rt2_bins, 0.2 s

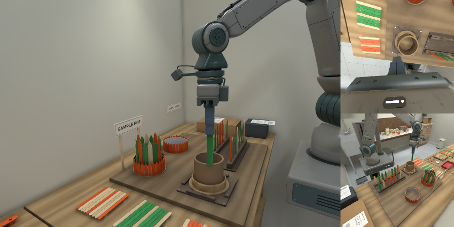R 338 353 209, 0 0 -100, 34 -94 0, 1. Camera 110 801 363, 61 -76 -21, -78 -62 -4

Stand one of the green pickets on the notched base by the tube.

0 128 129 112 128 128 150 255
